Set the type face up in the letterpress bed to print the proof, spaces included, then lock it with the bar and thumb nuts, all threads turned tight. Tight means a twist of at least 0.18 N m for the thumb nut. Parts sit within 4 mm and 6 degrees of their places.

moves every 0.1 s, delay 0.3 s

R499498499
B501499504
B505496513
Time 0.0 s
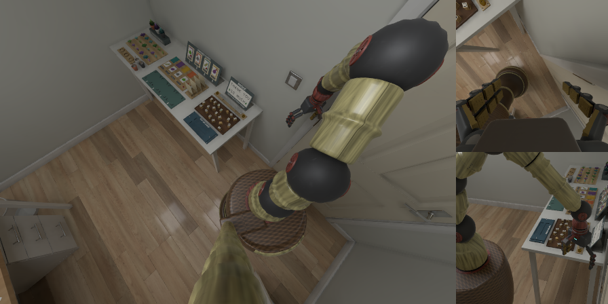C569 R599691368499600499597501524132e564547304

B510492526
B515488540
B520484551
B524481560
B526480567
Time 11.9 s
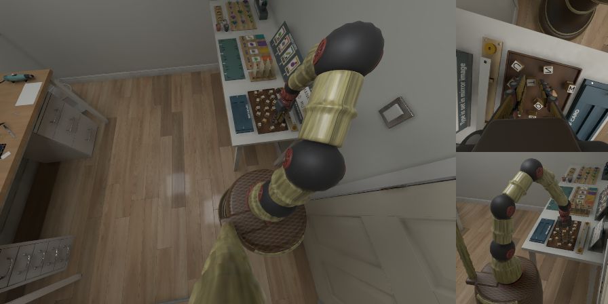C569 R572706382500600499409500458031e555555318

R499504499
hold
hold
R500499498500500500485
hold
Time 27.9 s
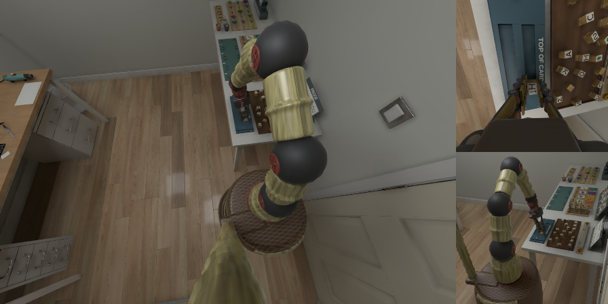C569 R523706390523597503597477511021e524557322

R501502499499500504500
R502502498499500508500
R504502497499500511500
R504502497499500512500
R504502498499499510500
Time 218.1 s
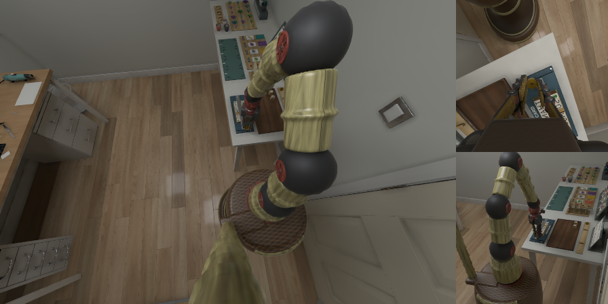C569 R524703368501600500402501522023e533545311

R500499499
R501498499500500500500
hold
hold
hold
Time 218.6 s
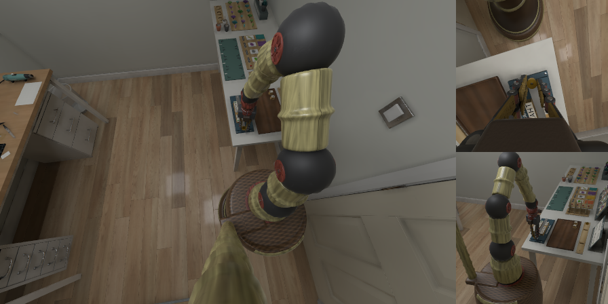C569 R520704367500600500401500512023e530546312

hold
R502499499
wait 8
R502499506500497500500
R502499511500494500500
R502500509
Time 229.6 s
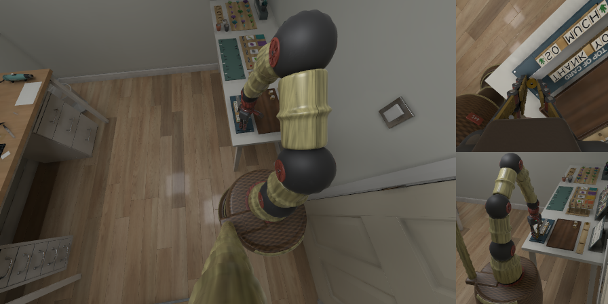C569 R521707371500600500562500579023e531549315

R501498499500560501500
R501498499500560501500
R501498499500559500500
R501498499500559500500
R501498499501559501500
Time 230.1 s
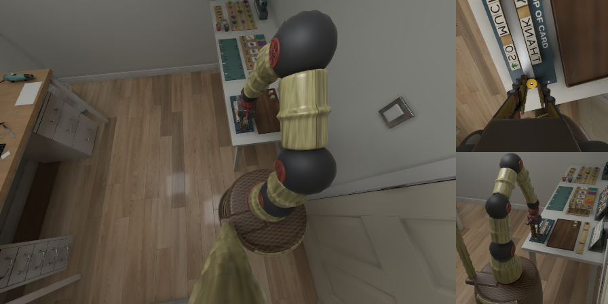C569 R521707371500600500598500479023e531549315

R501498499501560501500
R501498500500560500500e499500506
R501498500500559500500
R501498500501559500500
R501498500501559501500
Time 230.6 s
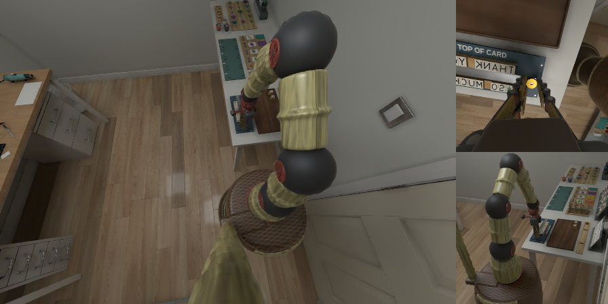C569 R521707371500600500523500403023e531549314

R501498500501559501500
R501498500500560500500
R501498500500546500500
R501498499500522500500
hold
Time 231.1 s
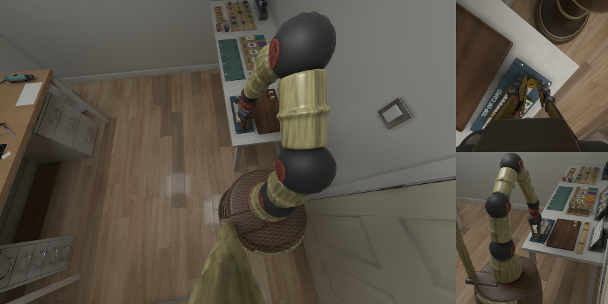C569 R521708371500600500422499437023e531550315

hold
R501498499500500500510
R501498499500500500507
hold
hold
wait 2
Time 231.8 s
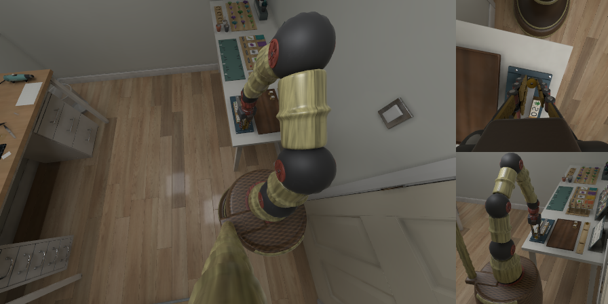C569 R521708371500600500407500464023e531550315

R501499500500496500500
R501499500500475500500
R501499499500453500500
R500499499500443500500
R500498499500441500500
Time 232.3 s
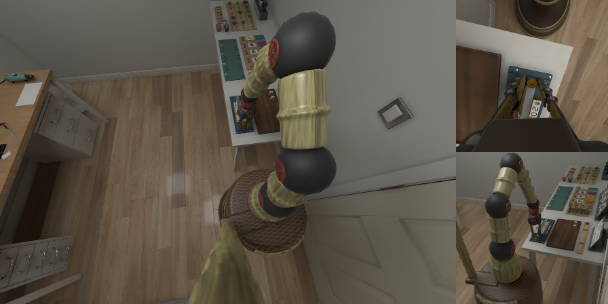C569 R521708371500600499408500461030e531550315

R501498499500441500500
R501498499501441500500
R501499499501440500500
R501499499500440499500
R501499499500441499500
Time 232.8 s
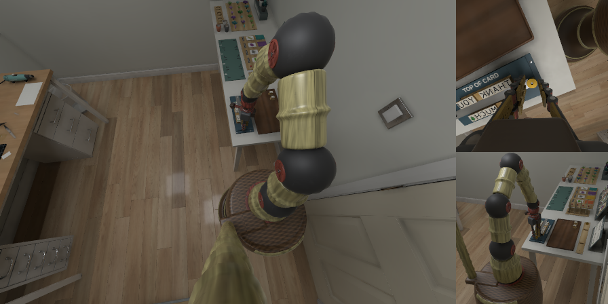C569 R521708371500600499484499401030e530550315

R501498500500441500500
R501498499500441500500
R501498499500441500500
R501499499500441499500
R501499500500441499500
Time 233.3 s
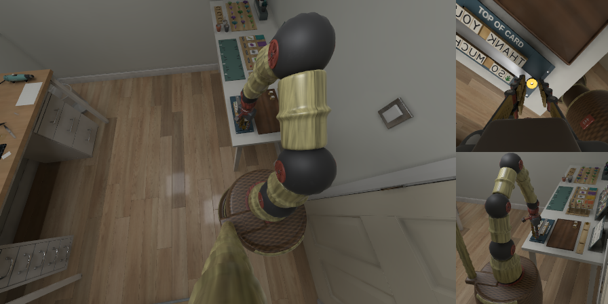C569 R521708371500600500582500443030e531550315

R500499500500440500500
R500498500500440500500
R501498499500441500500
R501498499500441500500
R501499499500441499500
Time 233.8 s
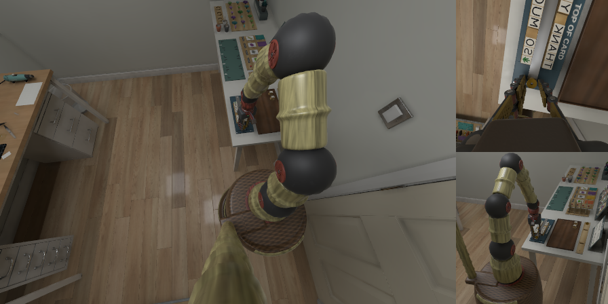C569 R521708371500600500587500549030e531550315

R500499500501441499500
R500499499500441500500
R500498499500441500500
R501498499500441500500
R501498499500441500500
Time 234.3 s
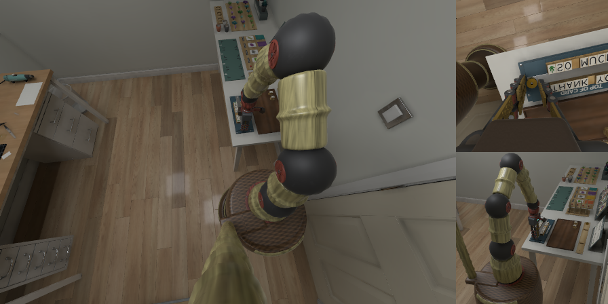C569 R521708371500600500493500600030e530550315

R501499499500441500500
R500499499500445500500
R500498499500465500500
hold
R501498499501498500500
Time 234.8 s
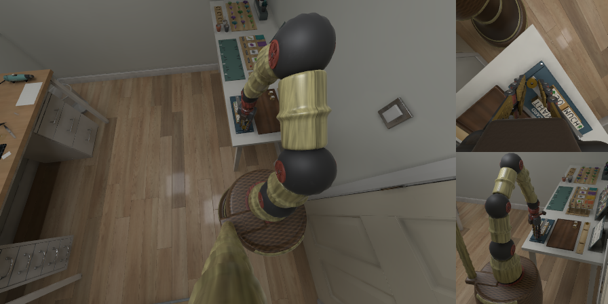C569 R521708371500600499407500538030e531550315

R501499499
hold
R501499500500501500488
hold
hold
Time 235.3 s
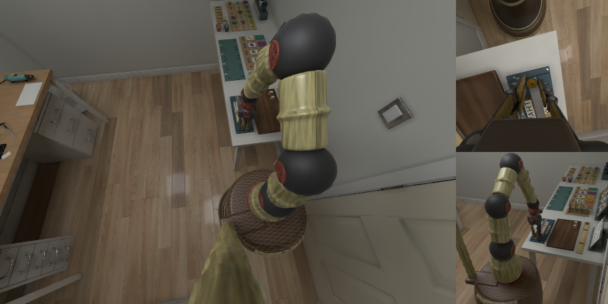C569 R521708371500600500400500507030e531550315

hold
hold
hold
hold
hold
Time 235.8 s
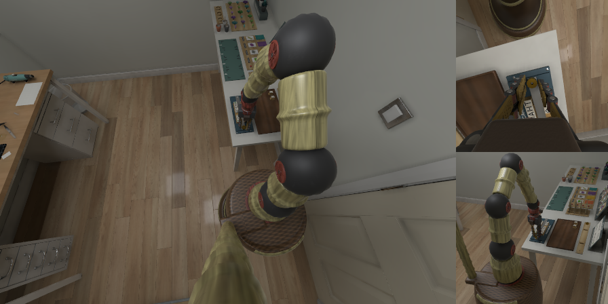C569 R521708371500600500400500508029e531550315

R501498499500504500500
R501498499500524500490
R501498499500547500500
R501498499500557501500
R501498499500559501500
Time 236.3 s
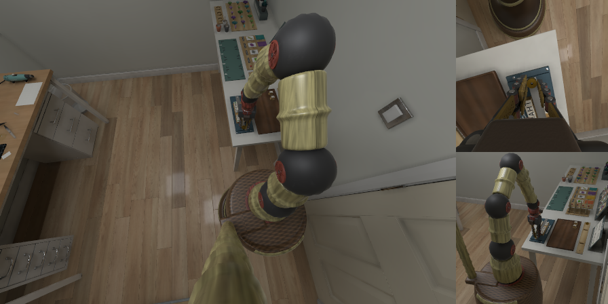C569 R521708371500600500401500510024e531550315

R501498499500560501500
R501498499500559500500
R501498499500559500500
R501498499500559501500
R501498499500560501500
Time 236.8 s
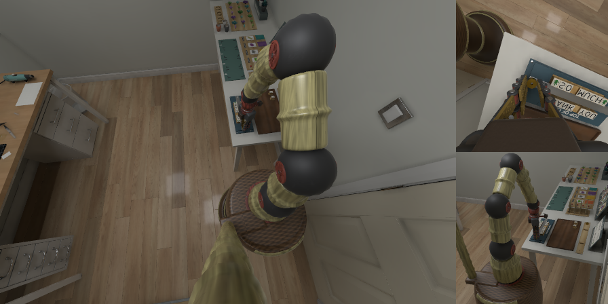C569 R521708371500600500456500590023e531550314

R501498499500560501500
R501498499500559501500
R501498499500559501500
R501498499500559501500
R501498499500560501500
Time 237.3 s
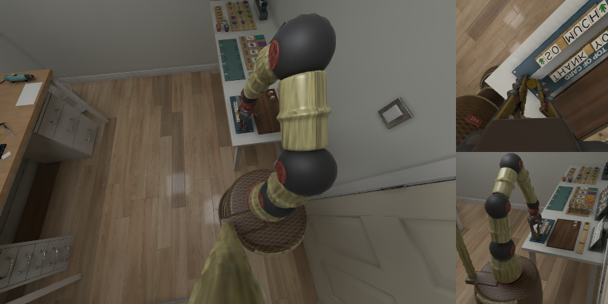C569 R521708371500600501562500578023e531550314

R501498499500560501500
R501498499500559501500
R501498499500559501500
R501498499500559501500
R501498499501560501500
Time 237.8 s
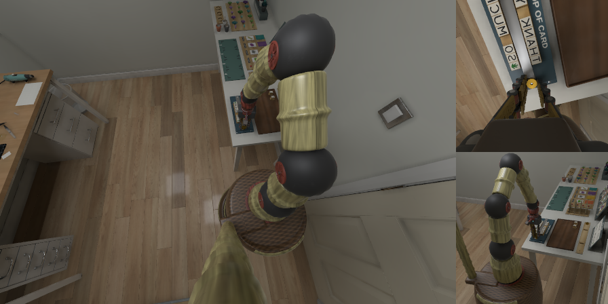C569 R521708371501600500598499478023e530550314

R501498499501560501500
R500498499500559500500
R500498500500559500500
R501498500500559500500
R501498500501559501500
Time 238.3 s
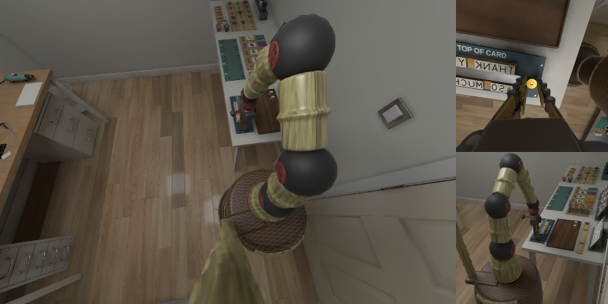C569 R521708371500600500523500403023e531550314

R501498500501560501500
R501498500500556500500
R501498500500534500500
R501498500500512500500
hold
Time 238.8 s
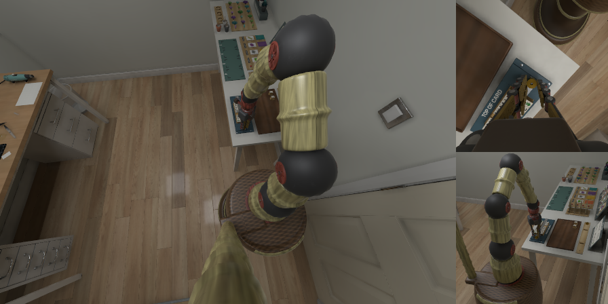C569 R521708371500600500422500437023e531551315

hold
R501498500501499500510
R501498500501499500507
hold
R501498500500500500500
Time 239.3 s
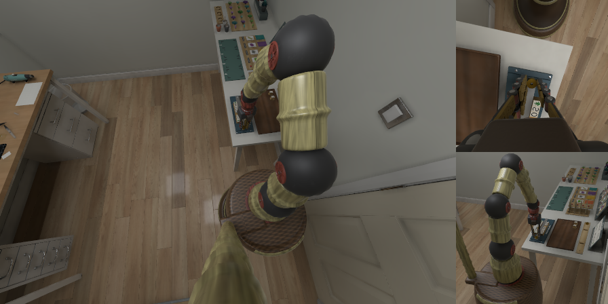C569 R521708371500600499407500464023e531551315

R501499498
hold
R501499498500495500500
R500499499500475500500
R500499499500453500500
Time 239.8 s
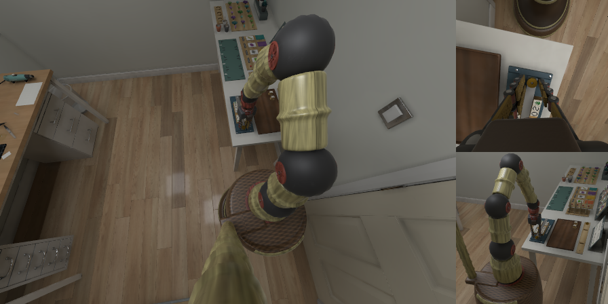C569 R521708371500600500407500464031e531551314

R501498499500443500500
R501498499500441500500
R501499499500440500500
R501499499500440499500
R501499499500441499500
